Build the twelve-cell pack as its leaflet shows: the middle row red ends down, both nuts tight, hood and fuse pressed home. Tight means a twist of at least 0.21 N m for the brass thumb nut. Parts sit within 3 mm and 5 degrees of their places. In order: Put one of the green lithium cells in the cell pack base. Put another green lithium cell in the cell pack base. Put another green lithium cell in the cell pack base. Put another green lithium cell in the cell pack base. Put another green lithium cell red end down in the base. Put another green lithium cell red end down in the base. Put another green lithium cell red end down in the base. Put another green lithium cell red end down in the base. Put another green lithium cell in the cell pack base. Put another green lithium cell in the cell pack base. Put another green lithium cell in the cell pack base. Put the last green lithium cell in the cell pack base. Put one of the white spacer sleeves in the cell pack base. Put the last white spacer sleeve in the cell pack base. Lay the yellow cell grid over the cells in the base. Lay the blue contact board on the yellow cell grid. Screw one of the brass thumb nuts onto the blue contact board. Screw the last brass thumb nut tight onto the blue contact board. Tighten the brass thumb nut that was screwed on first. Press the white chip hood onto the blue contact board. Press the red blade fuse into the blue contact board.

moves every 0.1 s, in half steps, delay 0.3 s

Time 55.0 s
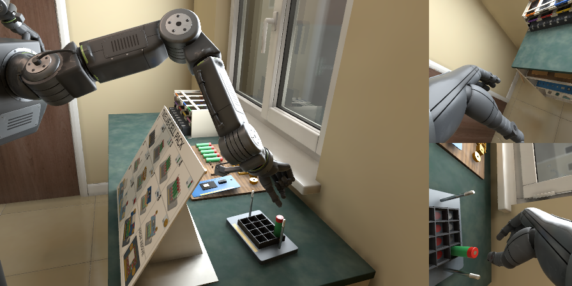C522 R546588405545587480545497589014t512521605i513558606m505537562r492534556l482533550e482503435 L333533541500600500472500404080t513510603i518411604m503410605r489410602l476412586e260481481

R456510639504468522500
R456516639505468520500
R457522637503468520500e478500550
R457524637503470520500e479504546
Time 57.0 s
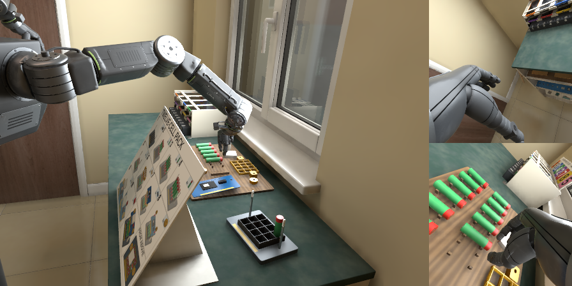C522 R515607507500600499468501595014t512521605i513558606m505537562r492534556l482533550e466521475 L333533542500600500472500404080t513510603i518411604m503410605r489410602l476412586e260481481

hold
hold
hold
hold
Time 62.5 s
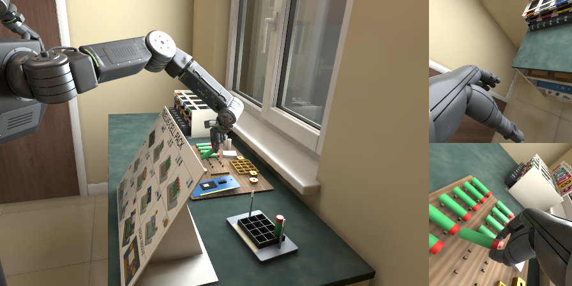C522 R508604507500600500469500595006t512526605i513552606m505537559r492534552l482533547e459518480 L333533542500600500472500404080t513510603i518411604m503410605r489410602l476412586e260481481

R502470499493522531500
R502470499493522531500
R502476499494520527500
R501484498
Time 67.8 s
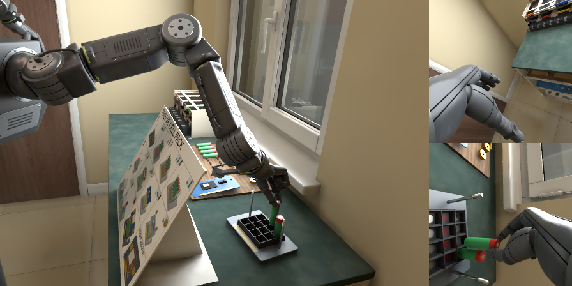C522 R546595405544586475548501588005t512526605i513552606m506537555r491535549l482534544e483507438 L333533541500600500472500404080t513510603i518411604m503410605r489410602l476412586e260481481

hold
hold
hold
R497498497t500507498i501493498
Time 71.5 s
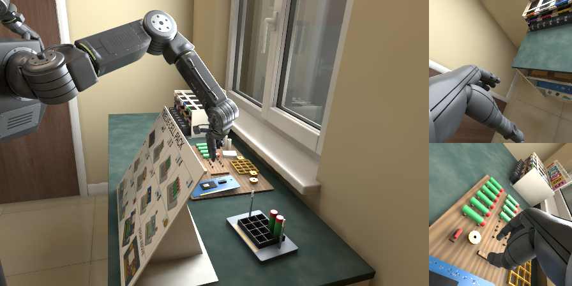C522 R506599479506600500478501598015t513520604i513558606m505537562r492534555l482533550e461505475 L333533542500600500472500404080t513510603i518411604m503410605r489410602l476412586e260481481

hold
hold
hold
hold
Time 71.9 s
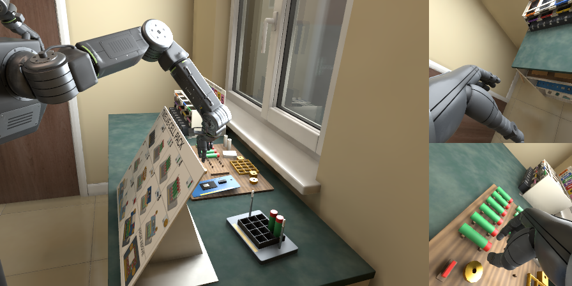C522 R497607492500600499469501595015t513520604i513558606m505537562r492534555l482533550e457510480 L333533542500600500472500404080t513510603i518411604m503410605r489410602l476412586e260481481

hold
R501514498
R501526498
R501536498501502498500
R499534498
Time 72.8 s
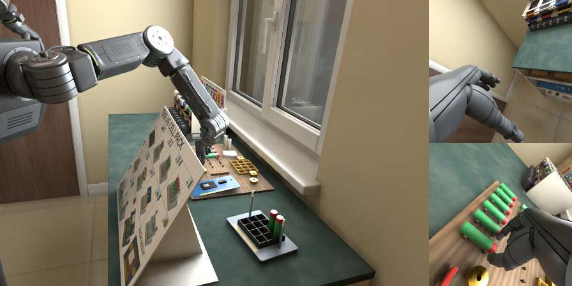C522 R496613494500600500469500595015t513520604i513558606m505537562r492534555l482533550e457515481 L333533542500600500472500404080t513510603i518411604m503410605r489410602l476412586e260481481

Ri499502500
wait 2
Rt500502500i500498500
Rt500504500i500495500
Rt500504500
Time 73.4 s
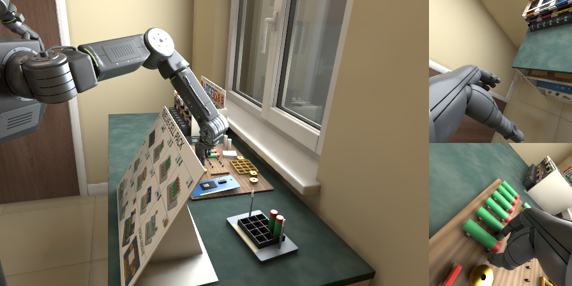C522 R496615493500600500470500595014t513520604i513557605m505537562r492534555l482533550e458516481 L333533542500600500472500404080t513510603i518411604m503410605r489410602l476412586e260481481

Rt500499500i500495500
Rt500499500i500495500
Ri501495500
Ri501494500
Rt501504500i501496499
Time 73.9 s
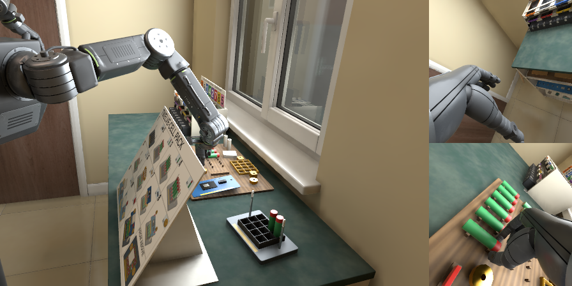C522 R496615494500600500470500595010t512522604i513552606m505537562r492534555l482533550e458516481 L333533542500600500472500404080t513510603i518411604m503410605r489410602l476412586e260481481

Rt501505499i501495498m500500498r500500498l501500499
Rt501507499i501494498m501500497l501501498
Rr500500498
Rm500500498r500501498
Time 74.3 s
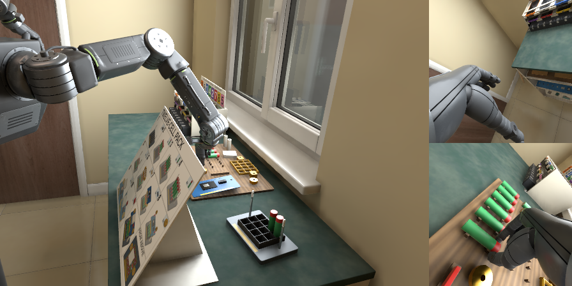C522 R496615494500600500470500595009t512522605i513549606m505537562r492534555l482533550e458516481 L333533542500600500472500404080t513510603i518411604m503410605r489410602l476412586e260481481

Rt500505499l500500499
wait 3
R499496498
R499494498
R499492498
R497486497
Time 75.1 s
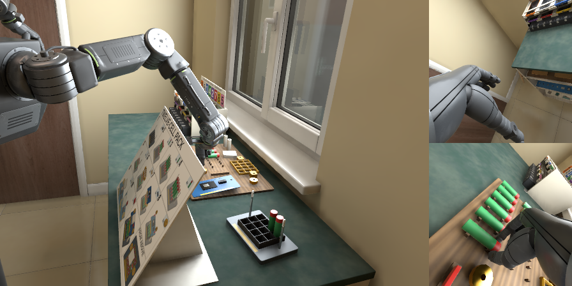C522 R496615494500600500470500595008t512523605i513550606m505537559r492535552l482534547e458516481 L333533542500600500472500404080t513510603i518411604m503410605r489410602l476412586e260481481

R495480496
R491474495
R487468494
R481466493
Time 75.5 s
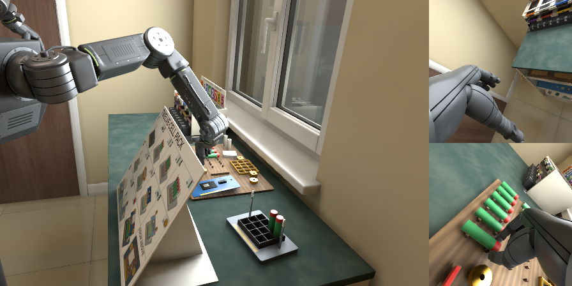C522 R495614493500600500470500595008t512523605i513550606m505537559r492535552l482534547e458515481 L333533542500600500472500404080t513510603i518411604m503410605r489410602l476412586e260481481

R477464493
R474466490
R470468489
R468472489
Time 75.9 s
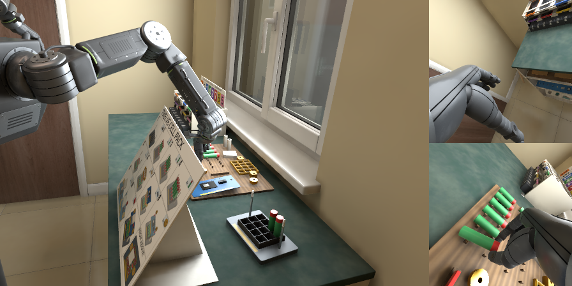C522 R493609493500600500470500595008t512523605i513549606m505537559r492535552l482534547e456511481 L333533542500600500472500404080t513510603i518411604m503410605r489410602l476412586e260481481

R468476489499500502500e487466494
R477478492497502510500e499472487
R489476495495504517500e514476479
R499472498492506527500e521484479
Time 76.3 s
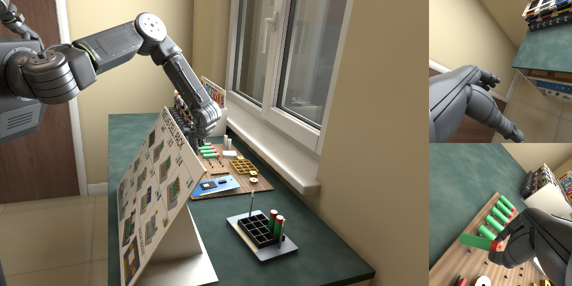C522 R489604491501600500470500595008t512523605i513549606m505537559r492535552l482534547e452506482 L333533542500600500472500404080t513510603i518411604m503410605r489410602l476412586e260481481

R502470499491508531500e522492481
R504472499491508531500e522496481
R502476499492508527500e522496481
hold
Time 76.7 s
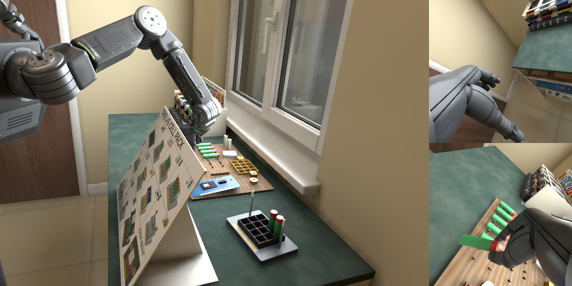C522 R487601491493600498472500596008t512523605i513549606m505537559r492535552l482534547e453502480 L333533542500600500472500404080t513510603i518411604m503410605r489410602l476412586e260481481

R501490498
hold
hold
hold
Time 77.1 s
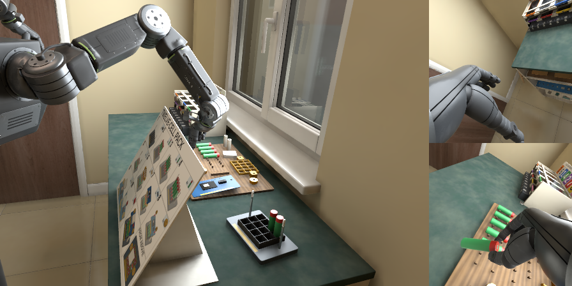C522 R487597491477597494476500597008t512523605i513549606m505537559r492535552l482534547e456501477 L333533542500600500472500404080t513510603i518411604m503410605r489410602l476412586e260481481

R523478492504506495500t502506499i501493498m500500499
R547458482503512488500r500500499
R572440466505518483500t501506499m500500499l500500499
R585434449505522476500
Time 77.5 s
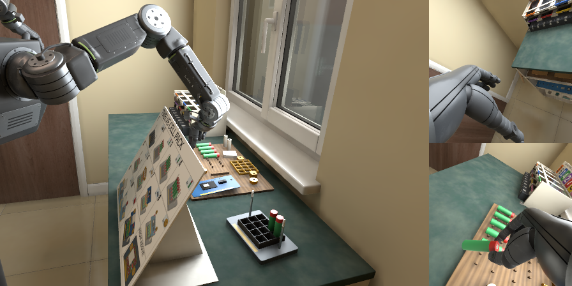C522 R487596491477597494476500597008t512523605i513549606m505537559r492535552l482534547e456500476 L333533542500600500472500404080t513510603i518411604m503410605r489410602l476412586e260481481

R587438427504526470500
R584448408504528466500e514460456
R578458393504530466500e518462453
R574464386502532465500t501508498m500500499e520468452
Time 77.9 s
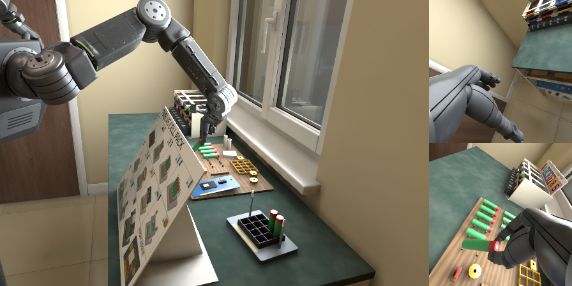C522 R498588486486599498486500599008t513522605i514549606m505537558r492534551l482534546e457496473 L333533542500600500472500404080t513510603i518411604m503410605r489410602l476412586e260481481

R569470380502532465500i501493498r500500499
R566476377500532465500t501509498i501492497m500500498l500501499
R563480374498532464500r500501498
R561486372496530463500t500508498m500500498
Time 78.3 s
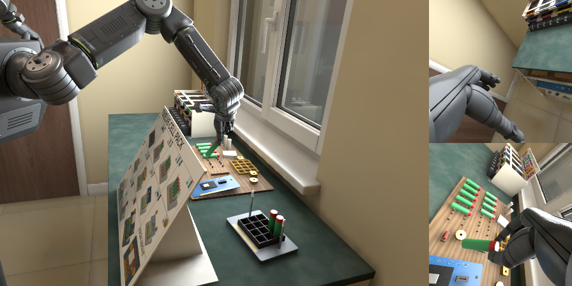C522 R512581469505600501502499600008t513523605i514549606m505537558r492534551l482534546e460490466 L333533542500600500472500404080t513510603i518411604m503410605r489410602l476412586e260481481

R558490371493530465500
R554494370493530465500e533506455
R552498369493530467500e535510452
R553500372493530467500e536516452
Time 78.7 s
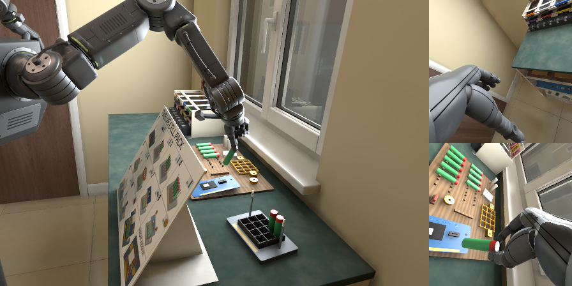C522 R523578450524597499519497598007t512523605i513549606m505537556r492535549l482534545e464488458 L333533542500600500472500404080t513510603i518411604m503410605r489410602l476412586e260481481

R554502376490530468500e538522455
R556504385490528468500
R551504402489526472500
R545504421490522476500e527544493
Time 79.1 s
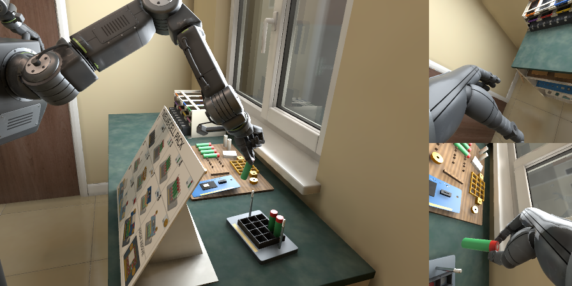C522 R533578429540591490534495594008t512523604i513549606m505537555r492535549l482534545e470489450 L333533541500600500472500404080t513510603i518411604m503410605r489410602l476412586e260481481

R531502449e519540505
R516500473
hold
Rt501506499i501494499
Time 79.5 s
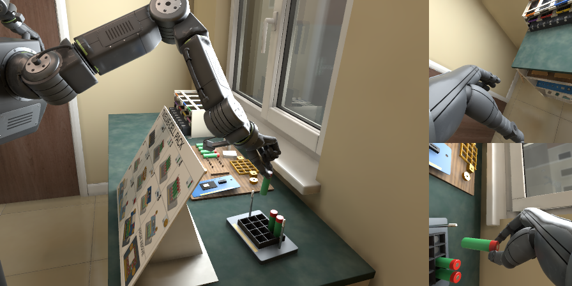C522 R541578414550584480546494589008t512523604i513549606m505537555r492535549l482534545e475494445 L333533541500600500472500404080t513510603i518411604m503410605r489410602l476412586e260481482

R499498498i501495499m500500501r500500501
Ri501494498
R498502499499500498500m500500502l501499501
R498526499497502495500
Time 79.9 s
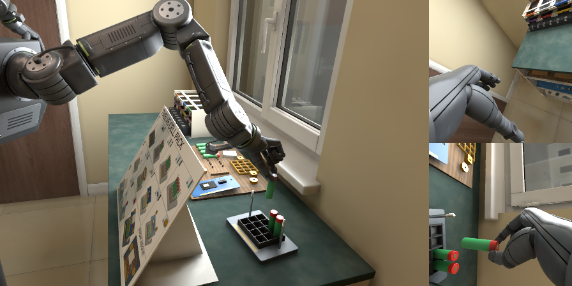C522 R543578411552583478547494588008t512523605i513549606m505537555r492535549l482534545e477497446 L333533542500600500472500404080t513510603i518411604m503410605r489410602l476412586e260481482

R498552501494502490500e514556525
R496576499e519586537
R496586499495500495500e522604531
R497580497e519594520
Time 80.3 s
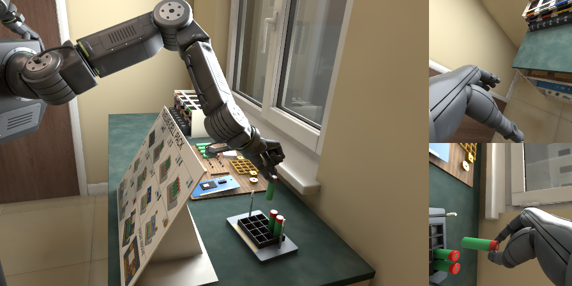C522 R543580411553582477548494588008t512523605i513549606m505537557r492535550l482534546e477498446 L333533542500600500472500404080t513510603i518411604m503410605r489410602l476412586e260481482

R497566495e513574512
R497552495e509556507
R497542497e505546505
R498528499e503532503
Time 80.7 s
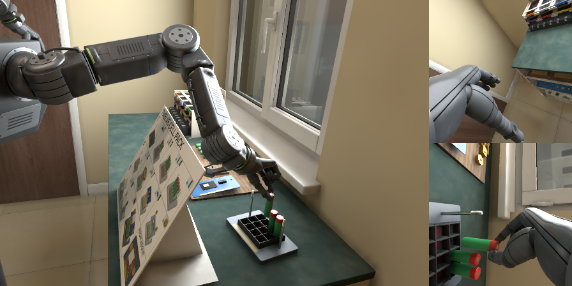C522 R543593412555579475548495588008t512523605i513549606m505537557r492535550l482534546e480512451 L333533542500600500472500404080t513510603i518411604m503410605r489410602l476412586e260481481

hold
R498504499
hold
hold
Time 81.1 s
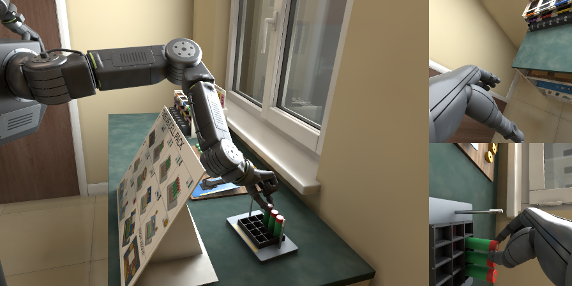C522 R543600411555579475548495588008t512523605i513549606m505537557r492535550l482534546e482520451 L333533541500600500472500404080t513510603i518411604m503410605r489410602l476412586e260481481

Rt500505499i500496499
R497498497t500502500i500498500
Rt500499500i500501500
Rt500498500
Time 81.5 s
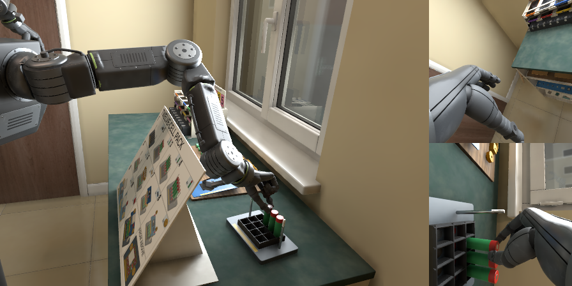C522 R543601411555579475548495588008t512523605i513549606m505537557r492535550l482534546e482521452 L333533541500600500472500404080t513510603i518411604m503410605r489410602l476412586e260481481

Rt500498500i500502500
R498498499t500498500i500503500
Rt500496500i499507500m500500501r500500501l500500501
Ri499507500m500500502r500499502
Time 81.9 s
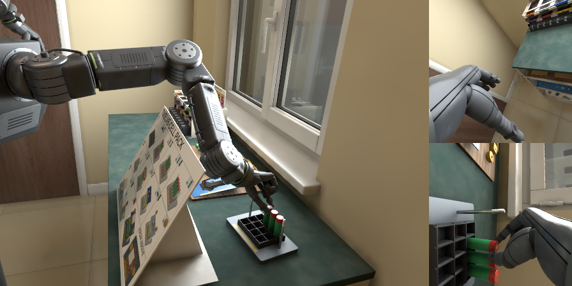C522 R543601411555579475548495588010t512521605i513550606m505537557r492535550l482534546e482521451 L333533542500600500472500404080t513510603i518411604m503410605r489410602l476412586e260481481

Rt500499500r500498503l500500502
R498494499t500502499i500502499m500500502
R498470499m500500502r500499502
R498442501t500502500r500500502l500500501
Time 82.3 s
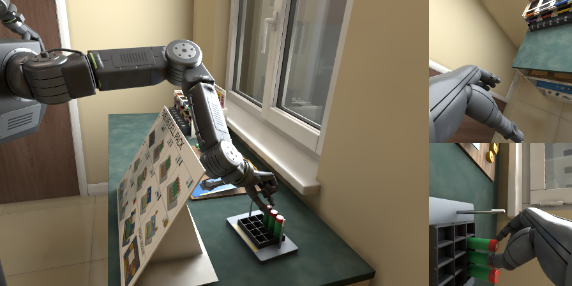C522 R543601411555579475548495588017t512517605i513557606m505537559r492535552l482534547e482521451 L333533542500600500472500404080t513510603i518411604m503410605r489410602l476412586e260481481

R487420517501496502500m500500501l500500501
R475416538502490507500m500500501l500500501e470452541
R460436568504482514500e462446547
R447462591505476518500e460436537
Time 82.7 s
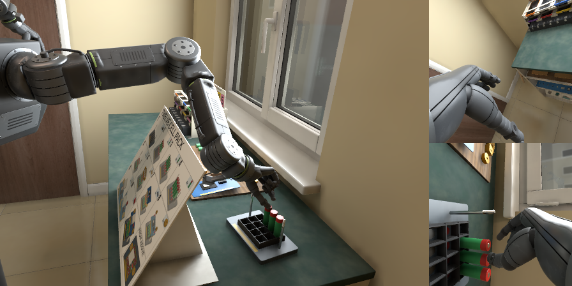C522 R543596412555579475548495588015t512520604i513558605m505537561r492533554l482533548e481519453 L333533541500600500472500404080t513510603i518411604m503410605r489410602l476412586e260481481

R440484608506472523500m500499501l500499501e457434534
R438494615508470523500e458428523
R439502620507468525500e460442524
R441508620506468524500e461460528
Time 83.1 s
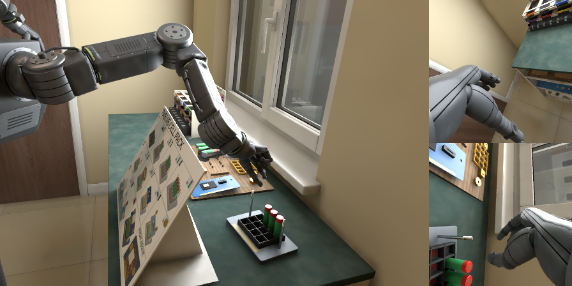C522 R536586423552584481539496592015t512520605i513558605m505537562r492533555l482533549e475511460 L333533542500600500472500404080t513510603i518411604m503410605r489410602l476412586e260481481

R444516623505466526500e461478535
R446524624503466526500e464492538
R448528625503466528500
R447530622501466527500
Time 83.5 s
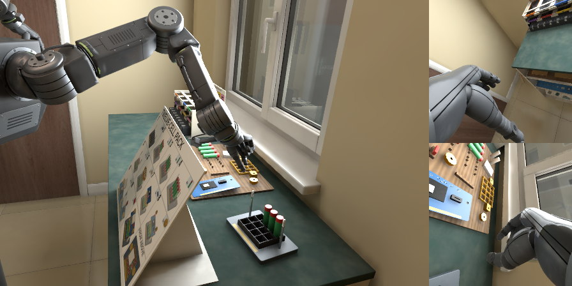C522 R527587442543590492524497597015t512520605i513558605m505536562r492533555l482533550e469502464 L333533541500600500472500404080t513510603i518411604m503410605r489410602l476412586e260481481

R441530618500466529500
R438530615498464530500
R433530612496462530500e469518535
R430530607496462530500e472520534
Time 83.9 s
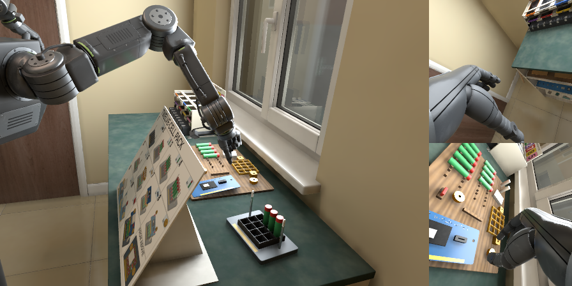C522 R519591460532595499508498600015t512520605i513558605m505536562r492533555l482533550e463501471 L333533542500600500472500404080t513510603i518411604m503410605r489410602l476412586e260481481

R429532603496464528500e472522532
R430532601494466527500
R434538593496472522500
R440542587498478516500
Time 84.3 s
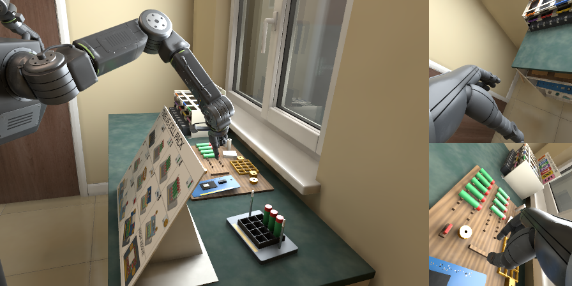C522 R509596478516599501488500599015t512520605i513558605m505536562r492533555l482533550e458504477 L333533542500600500472500404080t513510603i518411604m503410605r489410602l476412586e260481481

R450546575499488510500
R460542561
R474530540501498502500
hold
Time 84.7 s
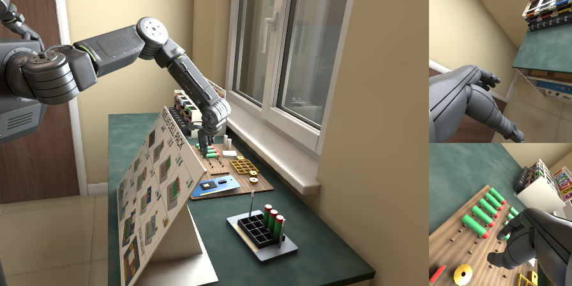C522 R497603496502600500471501596015t512520605i513558605m505536562r492533555l482533550e453509482 L333533542500600500472500404080t513510603i518411604m503410605r489410602l476412586e260481481

hold
hold
hold
hold
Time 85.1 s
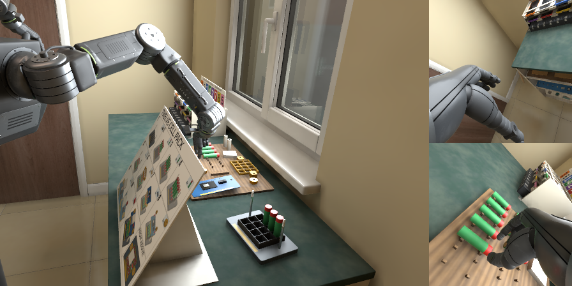C522 R493608502500600500469500595015t512520605i513558605m505536562r492533555l482533550e451513485 L333533542500600500472500404080t513510603i518411604m503410605r489410602l476412586e260481481

hold
hold
R501498496
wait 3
R501512498
R501526498
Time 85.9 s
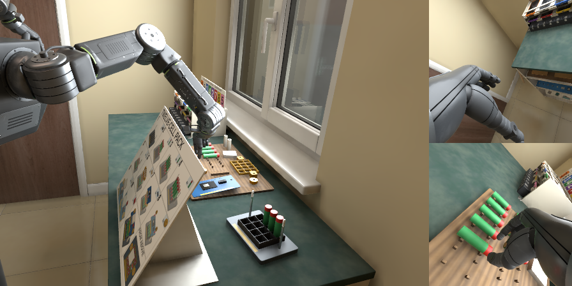C522 R493608502500600500469500595015t512520605i513558605m505536562r492533555l482533550e451513485 L333533542500600500472500404080t513510603i518411604m503410605r489410602l476412586e260481481

R501534498
R501534498e513526498
R499524498e511518497
hold
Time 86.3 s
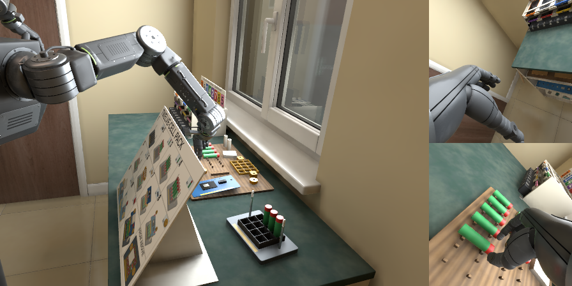C522 R493611502500600500469500595015t512520605i513558605m505536562r492533555l482533550e451515485 L333533542500600500472500404080t513510603i518411604m503410605r489410602l476412586e260481481

hold
hold
hold
hold
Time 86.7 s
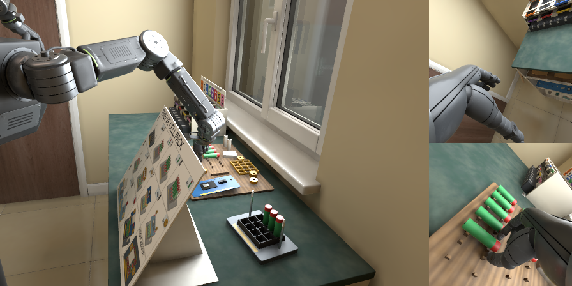C522 R493615502500600500469500595014t512520605i513558605m505536562r492533555l482533550e453518485 L333533542500600500472500404080t513510603i518411604m503410605r489410602l476412586e260481481

R500500500
R498500499
Ri499501501
R498500499
hold
Ri500502500
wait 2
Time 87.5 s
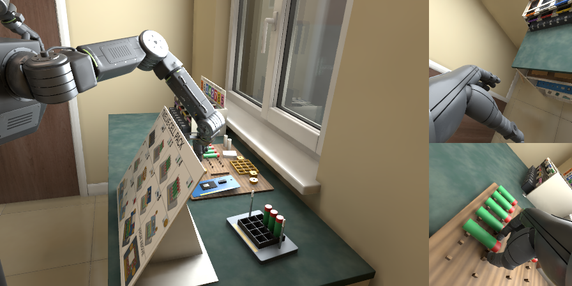C522 R493615502500600500469500595014t512520605i512557606m505536562r492533555l482533550e453518485 L333533542500600500472500404080t513510603i518411604m503410605r489410602l476412586e260481481

Rt500506500i500495500
hold
Rt500505500i500494500
Rt501501500i501494500
Ri501494500
Rt501506499i501496499
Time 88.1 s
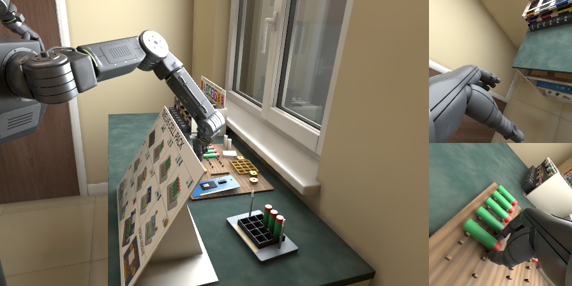C522 R493615502500600500469500595009t512523605i513553606m505536562r492533555l482533550e453518485 L333533542500600500472500404080t513510603i518411604m503410605r489410602l476412586e260481481

Rt501507498m500500498r500501499l501501498
Rr500500498
Rm500500497r500500498
Ri500496498r500500498l500500498
